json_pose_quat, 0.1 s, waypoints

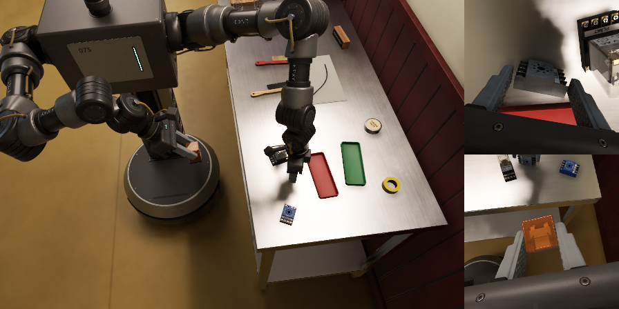R 451 218 1097, 9 64 -76, 98 6 17, 34. L 442 532 886, 1 5 -100, -96 27 0, 68. Camera 953 301 1866, -52 3 -85, 12 99 -4
{"right": {"position": [0.451, 0.218, 1.097], "rotation": [0.191, -0.623, -0.701, -0.288], "gripper": 0.034}, "left": {"position": [0.442, 0.532, 0.886], "rotation": [0.020, -0.604, 0.797, 0.018], "gripper": 0.068}}

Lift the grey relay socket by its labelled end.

{"right": {"gripper": 0.000}, "left": {"position": [0.441, 0.532, 0.887], "rotation": [0.019, -0.601, 0.799, 0.016], "gripper": 0.067}}
